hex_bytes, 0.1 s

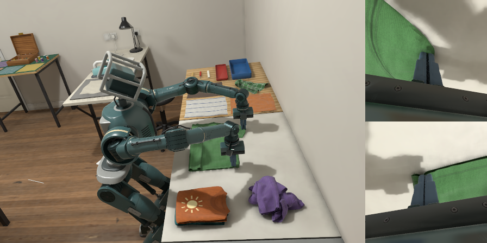R 120 930 1092, 1 100 1, -100 1 7, 0. L 226 931 1406, 0 100 0, 100 0 -7, 2. Base. Camera 950, -7 51 86, 99 14 0

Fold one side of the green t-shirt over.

8018007E8800800800DEE7FF7FF7E9800800800F29800800800
